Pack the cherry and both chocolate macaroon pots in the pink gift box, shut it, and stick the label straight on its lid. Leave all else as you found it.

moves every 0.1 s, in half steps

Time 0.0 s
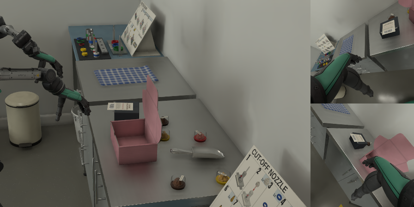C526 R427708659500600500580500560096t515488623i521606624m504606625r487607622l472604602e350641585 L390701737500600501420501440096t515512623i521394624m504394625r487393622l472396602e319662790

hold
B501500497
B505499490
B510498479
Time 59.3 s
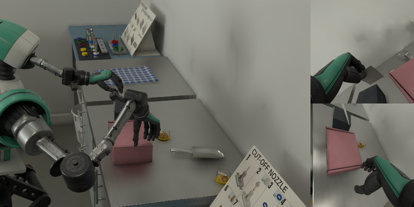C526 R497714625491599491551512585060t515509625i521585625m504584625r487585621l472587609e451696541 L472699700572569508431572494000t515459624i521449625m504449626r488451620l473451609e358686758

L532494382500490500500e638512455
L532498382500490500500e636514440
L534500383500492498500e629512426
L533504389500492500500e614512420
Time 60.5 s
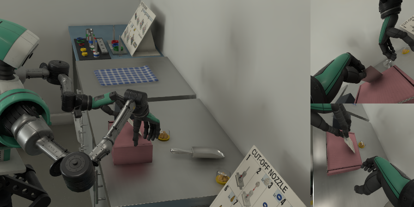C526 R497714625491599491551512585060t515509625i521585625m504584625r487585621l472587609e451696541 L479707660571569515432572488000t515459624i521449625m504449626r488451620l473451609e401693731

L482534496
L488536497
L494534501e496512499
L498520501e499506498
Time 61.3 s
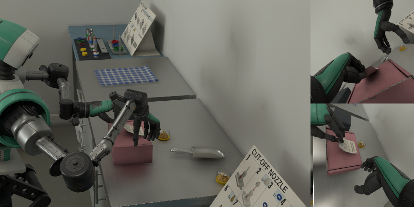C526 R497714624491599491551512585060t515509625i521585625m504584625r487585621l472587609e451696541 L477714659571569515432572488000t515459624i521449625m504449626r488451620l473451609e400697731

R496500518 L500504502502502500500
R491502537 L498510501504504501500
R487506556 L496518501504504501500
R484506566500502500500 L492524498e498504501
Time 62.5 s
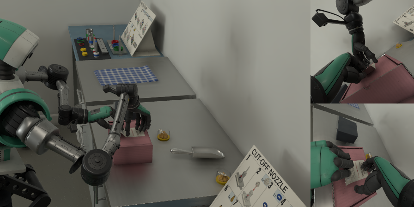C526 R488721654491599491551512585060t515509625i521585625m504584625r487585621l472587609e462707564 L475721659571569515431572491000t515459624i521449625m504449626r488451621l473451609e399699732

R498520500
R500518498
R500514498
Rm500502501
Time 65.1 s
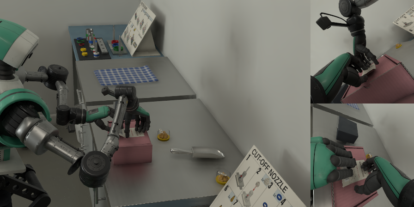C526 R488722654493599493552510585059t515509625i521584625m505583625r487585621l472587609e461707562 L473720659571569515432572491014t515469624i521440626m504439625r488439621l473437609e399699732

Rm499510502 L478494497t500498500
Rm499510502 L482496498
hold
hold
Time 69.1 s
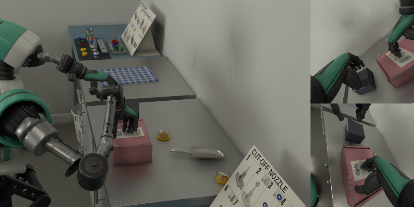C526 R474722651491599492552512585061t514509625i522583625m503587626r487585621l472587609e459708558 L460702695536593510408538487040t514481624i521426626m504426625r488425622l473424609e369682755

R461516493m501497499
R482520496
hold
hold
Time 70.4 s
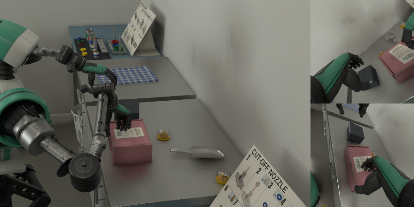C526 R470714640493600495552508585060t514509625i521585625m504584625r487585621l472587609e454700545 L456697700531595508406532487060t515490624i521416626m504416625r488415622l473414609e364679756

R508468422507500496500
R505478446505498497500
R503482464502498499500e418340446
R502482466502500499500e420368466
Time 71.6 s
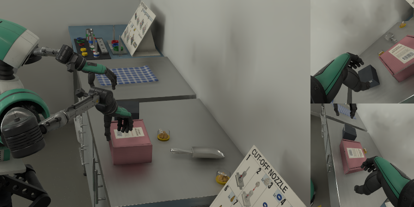C526 R473704618498600503552498586060t514509625i521585625m504584625r487585621l472587609e419657522 L456697700530595509406531487060t515490624i521416626m504416625r488415622l473413609e364679756

hold
hold
L498498500
hold
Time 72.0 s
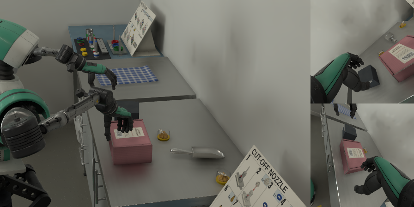C526 R473704618498600503552498586060t514509625i521585625m504584625r487585621l472587609e419657522 L456697700530595509406531487060t515490624i522416626m504416625r488415622l473413609e364679756

hold
hold
hold
hold
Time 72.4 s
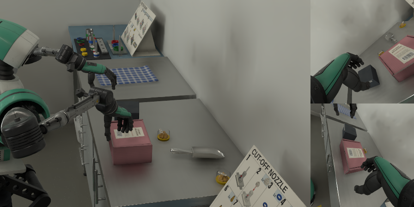C526 R473704618498600503552498586060t514509625i521585625m504584625r487585621l472587609e419657522 L456696700530595509406531487060t515490624i521416626m504416625r488415622l473413609e364679756

done
